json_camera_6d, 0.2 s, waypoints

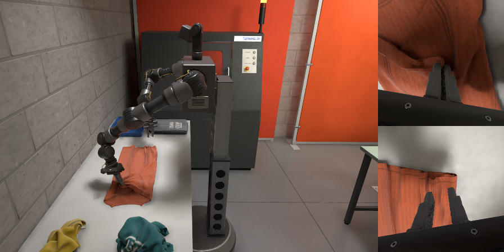R -296 72 1944, -1 92 38, 90 -16 40, 24. L -404 340 1510, 34 91 24, -81 15 57, 4. Base. Camera 934, 1 -92 -39
{"right": {"position": [-0.296, 0.072, 1.944], "rotation": [-0.431, -0.350, 0.832, 0.902, -0.158, 0.402], "gripper": 0.024}, "left": {"position": [-0.404, 0.340, 1.510], "rotation": [-0.483, 0.392, -0.783, -0.806, 0.151, 0.573], "gripper": 0.004}, "base": [0.000, 0.000, 0.000]}

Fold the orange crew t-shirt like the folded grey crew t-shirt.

{"right": {"position": [-0.296, 0.072, 1.945], "rotation": [-0.431, -0.350, 0.832, 0.902, -0.158, 0.402], "gripper": 0.024}, "left": {"position": [-0.406, 0.341, 1.507], "rotation": [-0.484, 0.391, -0.783, -0.806, 0.152, 0.573], "gripper": 0.005}, "base": [0.000, 0.000, 0.000]}
